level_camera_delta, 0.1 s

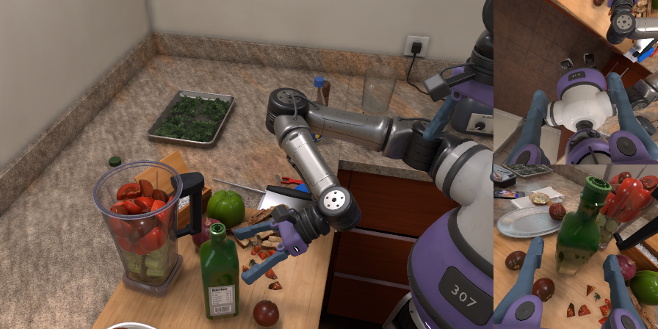R -1 697 612, -87 48 -13, -14 0 99, 100. L 315 381 530, 0 100 0, -52 0 85, 100. Camera 889, 0 61 79, 100 0 0

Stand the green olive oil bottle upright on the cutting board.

R532483504500500500500 L500500500
